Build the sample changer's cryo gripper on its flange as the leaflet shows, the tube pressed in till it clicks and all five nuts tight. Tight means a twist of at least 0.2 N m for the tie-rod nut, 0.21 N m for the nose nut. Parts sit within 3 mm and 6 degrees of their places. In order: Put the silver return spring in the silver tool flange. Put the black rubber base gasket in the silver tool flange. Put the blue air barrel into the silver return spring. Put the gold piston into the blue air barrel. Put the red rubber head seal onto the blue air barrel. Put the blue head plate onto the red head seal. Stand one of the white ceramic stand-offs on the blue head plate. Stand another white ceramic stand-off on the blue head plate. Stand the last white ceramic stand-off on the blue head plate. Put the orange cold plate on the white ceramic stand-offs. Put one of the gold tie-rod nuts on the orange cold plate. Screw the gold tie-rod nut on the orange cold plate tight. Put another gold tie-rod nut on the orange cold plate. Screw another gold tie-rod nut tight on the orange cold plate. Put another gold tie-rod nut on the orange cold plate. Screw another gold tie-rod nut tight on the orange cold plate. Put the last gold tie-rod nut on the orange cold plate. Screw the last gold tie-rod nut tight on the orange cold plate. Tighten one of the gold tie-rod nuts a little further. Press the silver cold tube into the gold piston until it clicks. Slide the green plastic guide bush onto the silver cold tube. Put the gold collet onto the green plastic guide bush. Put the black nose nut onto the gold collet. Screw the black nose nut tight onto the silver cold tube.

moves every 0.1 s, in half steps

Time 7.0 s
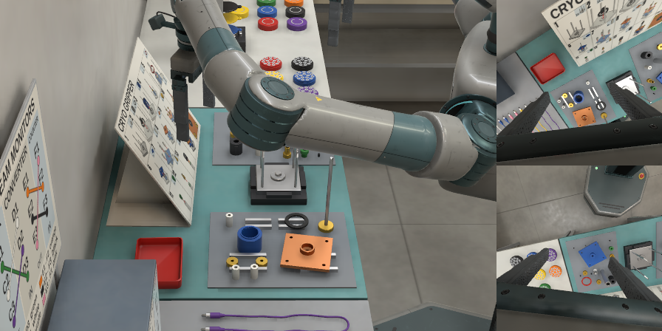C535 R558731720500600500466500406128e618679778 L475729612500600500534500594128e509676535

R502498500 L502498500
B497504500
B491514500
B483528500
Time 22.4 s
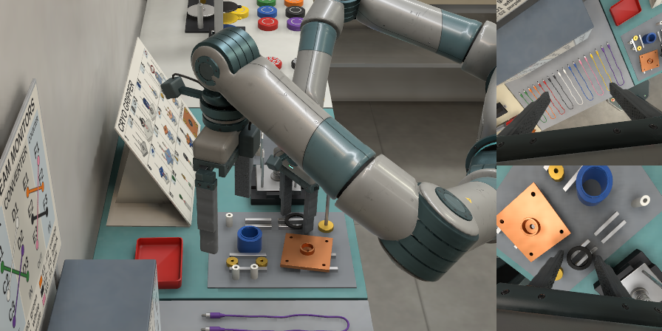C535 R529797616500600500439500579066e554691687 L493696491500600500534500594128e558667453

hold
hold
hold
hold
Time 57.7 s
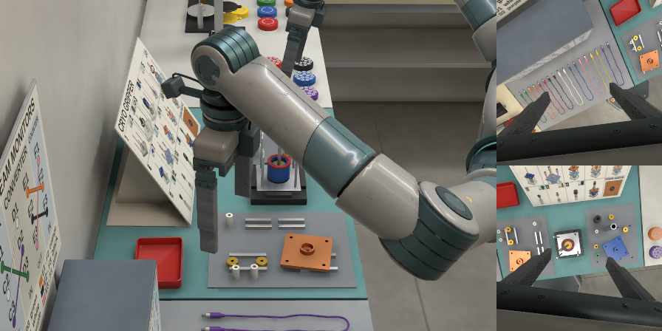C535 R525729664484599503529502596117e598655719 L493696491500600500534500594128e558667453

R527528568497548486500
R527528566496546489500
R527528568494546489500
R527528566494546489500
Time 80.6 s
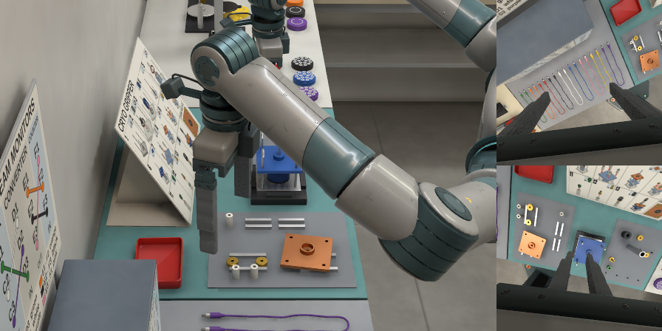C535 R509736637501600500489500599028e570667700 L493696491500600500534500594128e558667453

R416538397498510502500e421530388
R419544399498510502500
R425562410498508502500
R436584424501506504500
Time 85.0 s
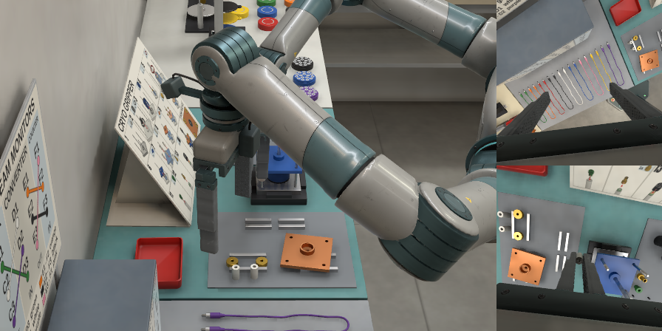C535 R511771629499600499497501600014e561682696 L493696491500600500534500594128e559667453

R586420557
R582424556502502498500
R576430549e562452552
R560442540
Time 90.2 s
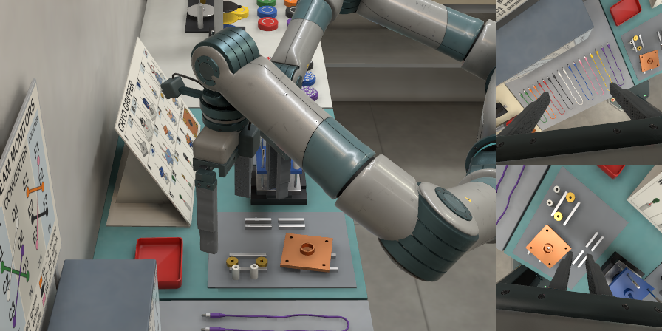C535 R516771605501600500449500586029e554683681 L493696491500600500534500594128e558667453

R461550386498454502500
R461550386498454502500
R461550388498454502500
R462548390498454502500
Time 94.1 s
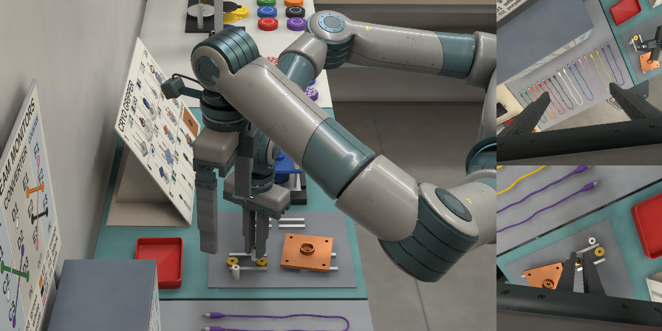C535 R505785578500600500414500551014e544699653 L493696491500600500534500594128e558667453

R510440623500476500500
R512442630502476498500e528460611
R512444632502474498500
R512442630502474498500
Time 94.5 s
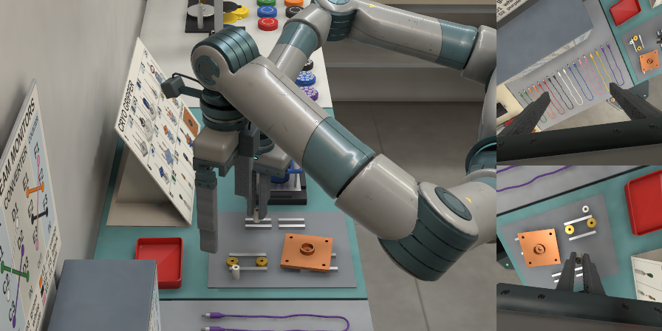C535 R506776599500600499408500539014e548693672 L493696491500600500534500594128e558667453

R512444630500474500500
R512444632500476500500
R513444634502476500500
R510444633502476498500
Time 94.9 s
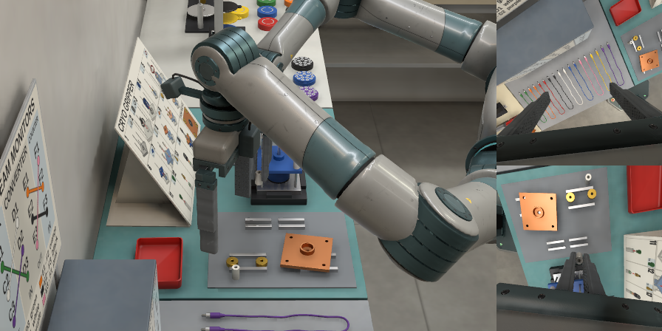C535 R507768617499600499404500527014e556688690 L493696491500600500534500594128e559667453

R510444633502474498500
R510442631500474500500e557480584
R512444632500476500500
R512446630502476500500
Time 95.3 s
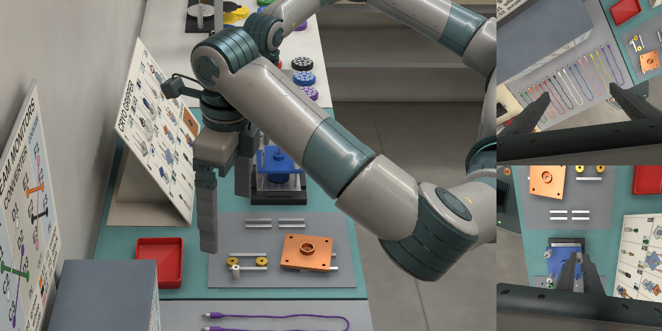C535 R509758642500600499401500511014e566685706 L493696491500600500534500594128e559667453

R511452616502478500500
R509464598502482500500
R507486568502488500500
R505506544500492500500
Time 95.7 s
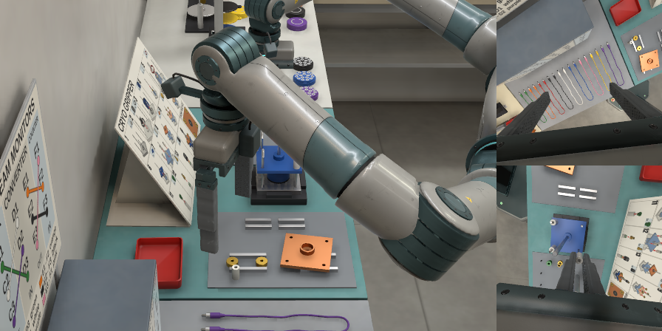C535 R510752659500600500400500500014e574684715 L493696491500600500534500594128e559667453

R505512521
R504508509500498500500
R503502503
hold
hold
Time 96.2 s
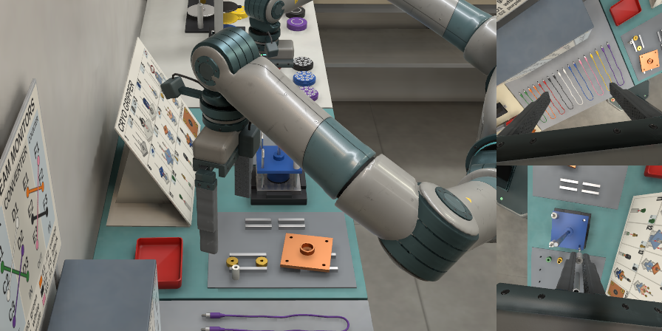C535 R510753661500600500400500498014e574686717 L493696491500600500534500594128e559667453

R502512500
R502526500
R502536500
R502536502
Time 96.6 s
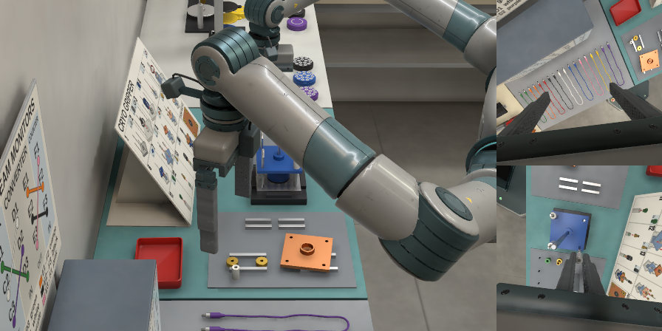C535 R510757661500600500400500498014e574687717 L493696491500600500534500594128e558667453

R502530502
R504526501
R502520502
R502518502
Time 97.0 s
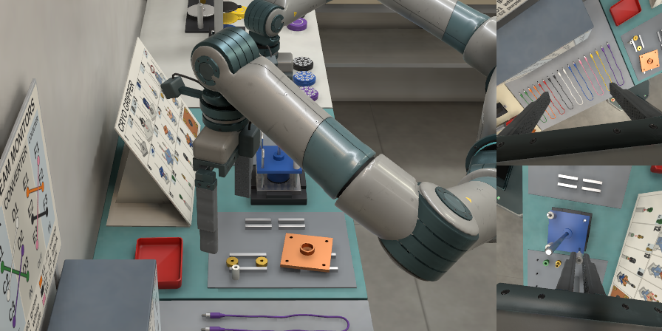C535 R510762661500600500400500498014e573690717 L493696491500600500534500594128e559667453

hold
hold
hold
hold
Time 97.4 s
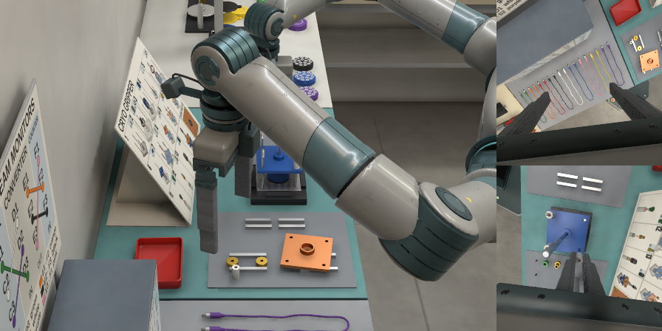C535 R510763661500600500400500498014e573691718 L493696491500600500534500594128e559667453

R504514501e498504498
R502532502
R502548502
R502554502
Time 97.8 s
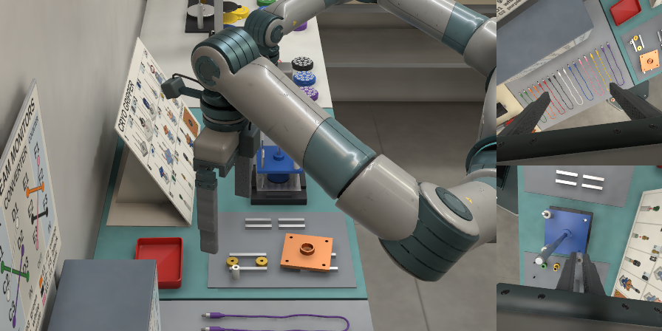C535 R510769661501600500400501498014e573693718 L493696491500600500534500594128e559668453

R502548502
R502536502
hold
R502506502500500500510
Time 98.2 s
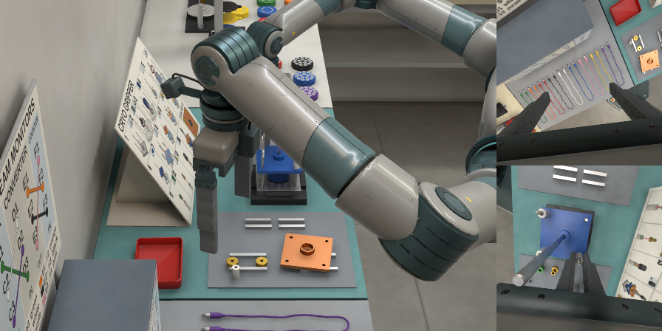C535 R510774661500600500400500498014e572696718 L493696491500600500534500594128e559667453

hold
hold
hold
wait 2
R502482500
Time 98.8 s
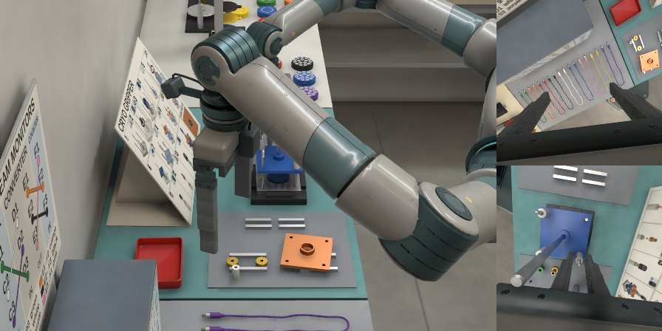C535 R510775661501600500400501498024e572697718 L493696491500600500534500594128e559668453

R502462500
R502428500
R504402499
R504382499e510436488
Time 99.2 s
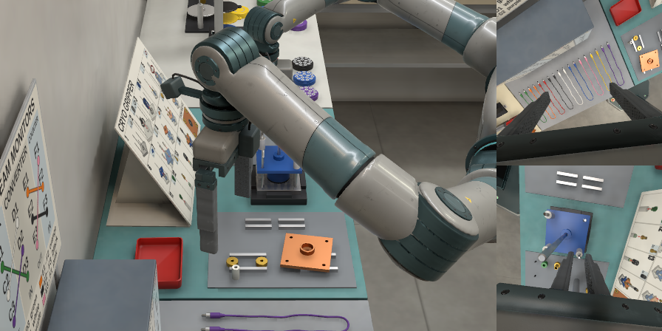C535 R510763661501600500400501498024e573692717 L493696491500600500534500594128e559667453

R503372497
R501384484
R497406466500500500505
R491448439
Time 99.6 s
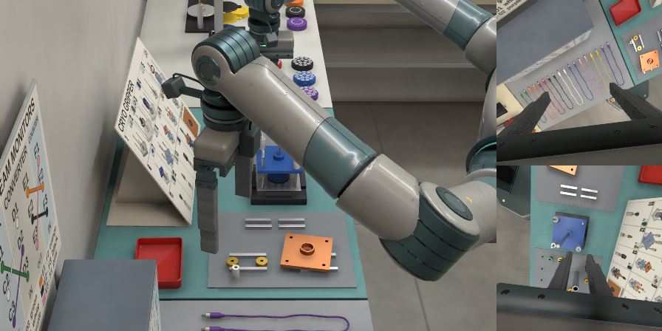C535 R509745658500600500400500498029e574682714 L493696491500600500534500594128e559668453

R488486415
R483524395
R483546385
R482558381e440520421
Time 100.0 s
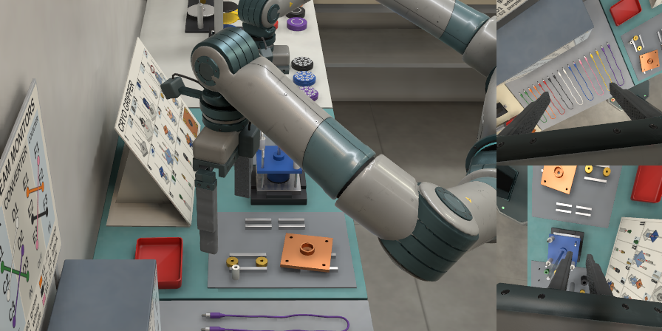C535 R506749641501600500400501498029e566681704 L493696491500600500534500594128e558667453

R485562383
R482562381
R482562381
R482562381498500502500
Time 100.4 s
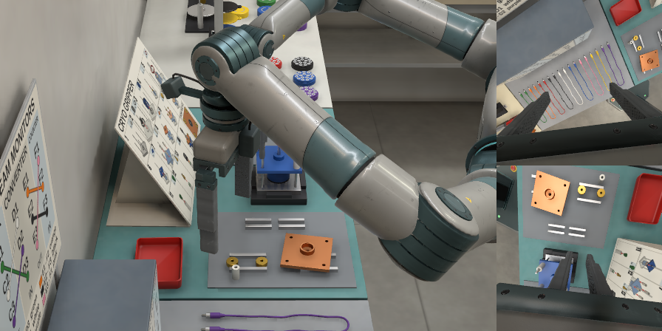C535 R503759621501600501400501499029e557685690 L493696491500600500534500594128e559667453

R482562381
R484562381
R482562381
R482562381
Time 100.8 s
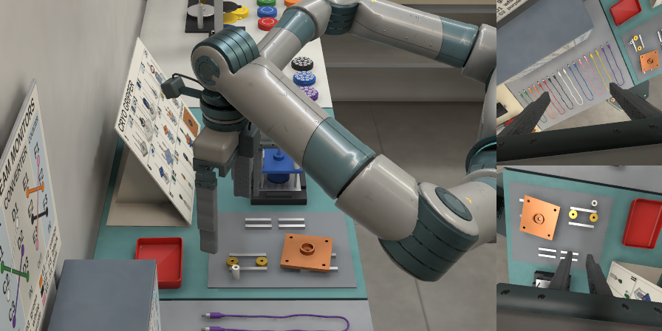C535 R500770601501600500400501499029e549692673 L493696491500600500534500594128e559667453

R482562381
R482562381
R483560383
R485554395
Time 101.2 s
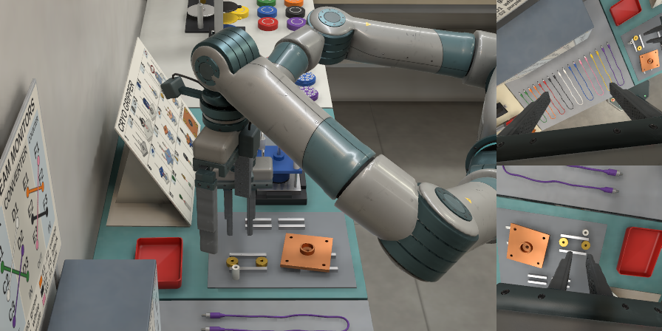C535 R497780582501600500400501499029e544700654 L493696491500600500534500594128e559667453

R489546412
R493538440
R497534468
R499522488
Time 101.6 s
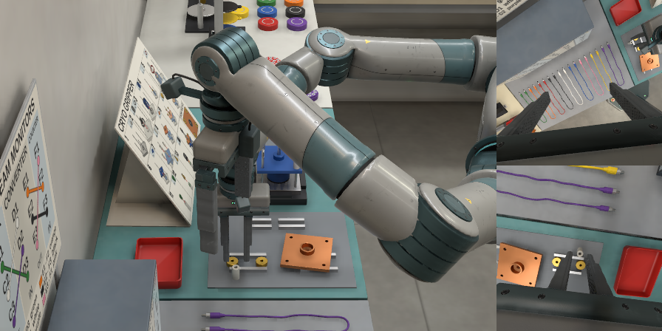C535 R496787572501600500400501499029e544706642 L493696491500600500534500594128e558667453

hold
hold
hold
hold
R502510502
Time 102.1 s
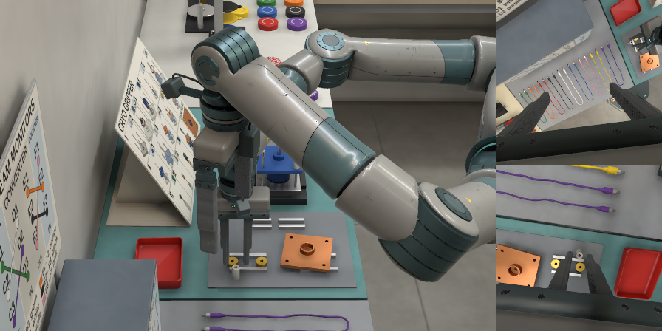C535 R496788572500600500400500498029e544707641 L493696491500600500534500594128e558667453

R502520502500502500500
R502530502
R502532502
R502530502
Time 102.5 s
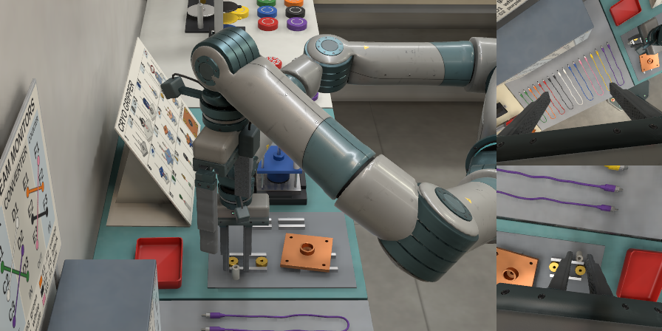C535 R496793572500600500400500499029e543709641 L493696491500600500534500594128e558667453

R502526502
R502518502
hold
hold
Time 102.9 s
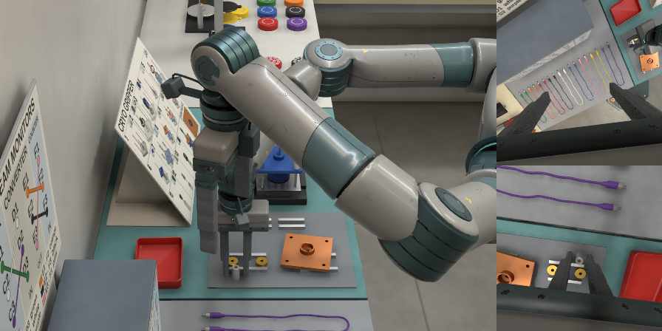C535 R496796572500600500400500499029e543712641 L493696491500600500534500594128e558667453

hold
R502496502498500500477
hold
hold
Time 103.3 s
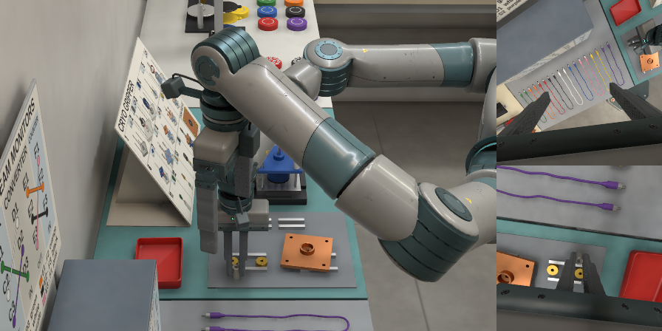C535 R495796572500600499400500499014e543712641 L493696491500600500534500594128e558667453

hold
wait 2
R502482502
R503464505
R507450525500508500500e499462516
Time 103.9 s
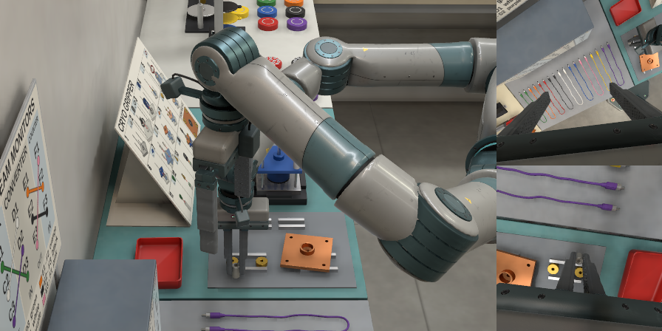C535 R495794572500600499400500499014e543710642 L493696491500600500534500594128e558667453

R513446548500516500500e502458545
R519442580500524500500e507448580
R526438603500532500500
R528432619500536500500
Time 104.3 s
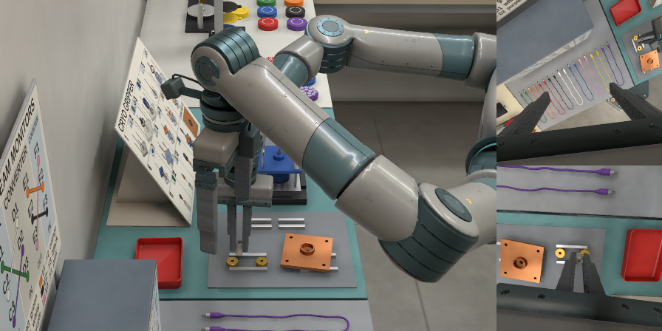C535 R497785582499600499401499511014e544702653 L493696491500600500534500594128e558667453

R531432624500540498500
R531432626500540498500
R531432626502542498500
R532432628502540498500
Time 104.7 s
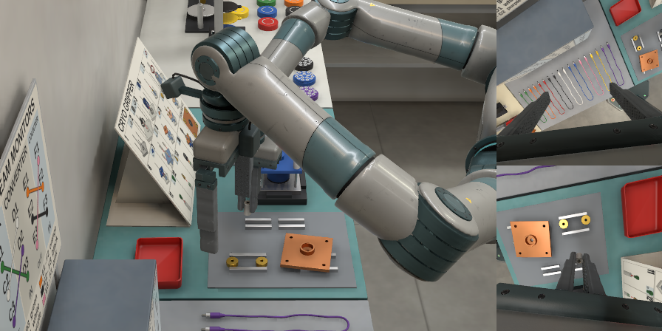C535 R502774602499600499406499533014e549692673 L493696491500600500534500594128e559667453

R532430628500540498500
R532430628500540498500
R531432626500540498500
R530434620500540498500
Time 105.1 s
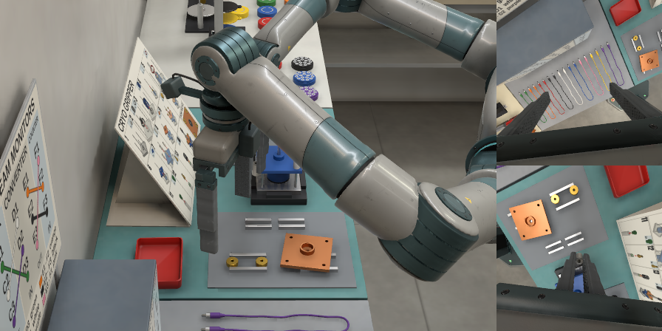C535 R506763623499600499415500553014e558685692 L493696491500600500534500594128e559667453

R529440613502536500500e557460576
R522450591502530500500
R518464566502522500500
R510478539
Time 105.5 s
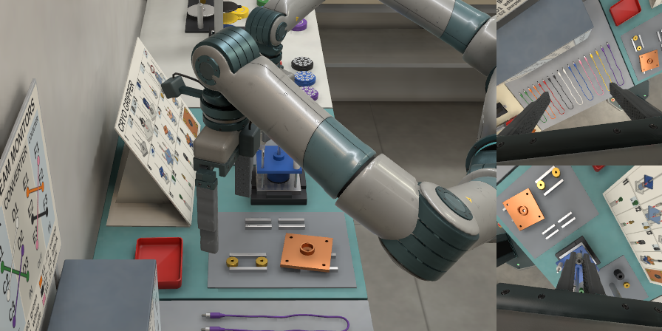C535 R509755638499600499426500567014e566679703 L493696491500600500534500594128e559667453

hold
hold
hold
hold
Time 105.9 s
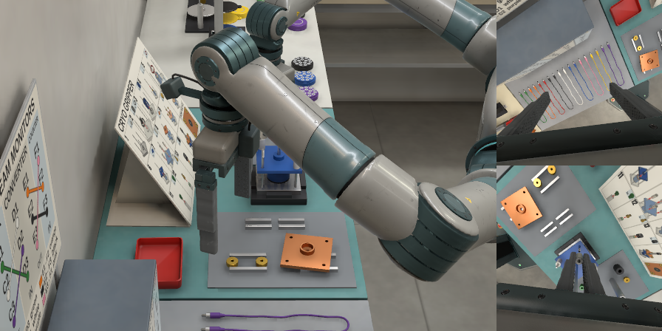C535 R510754641500600500428500570014e568678704 L493696491500600500534500594128e558667453

R502512502
R502526502
R502536502
R502534500
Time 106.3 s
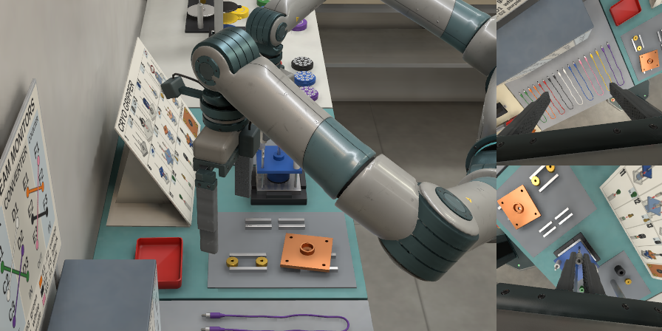C535 R510758641500600500428500570014e567680705 L493696491500600500534500594128e558667453

R502530500
R502526500
R502522502
R502518502
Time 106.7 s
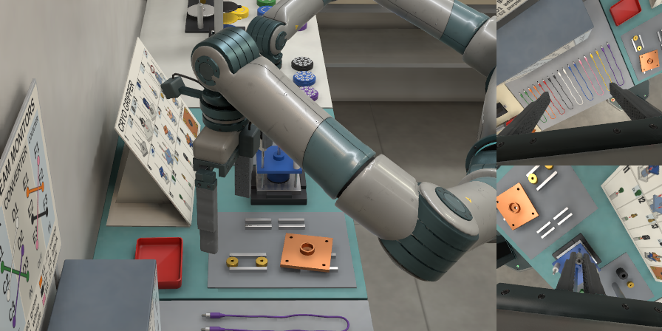C535 R510762641500600500428500570014e566683705 L493696491500600500534500594128e558667453

hold
hold
hold
hold
R502514502
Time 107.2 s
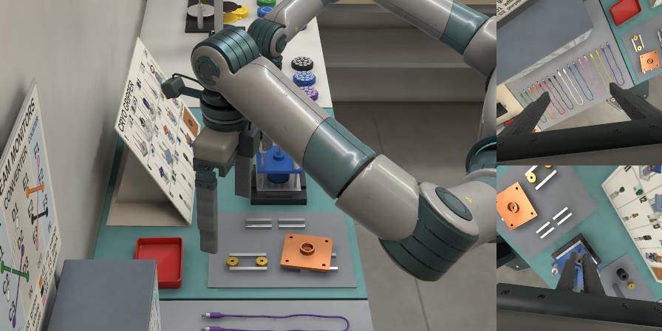C535 R510763641499600500428500570014e566684705 L493696491500600500534500594128e559667453

R502530502
R502548502
R502554502
R502548502
